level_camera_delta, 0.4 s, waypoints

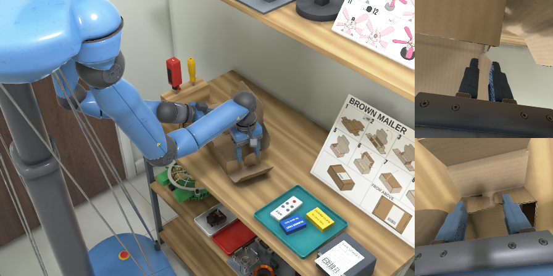R 77 1209 1304, 4 100 3, -92 5 -38, 57. L -8 1188 1490, 84 41 36, -39 -1 92, 20. Base. Camera 1282, -3 65 76, 100 5 0

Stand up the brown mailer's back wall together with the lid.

R492510497497500505499 L477467552493500514520 B500500500
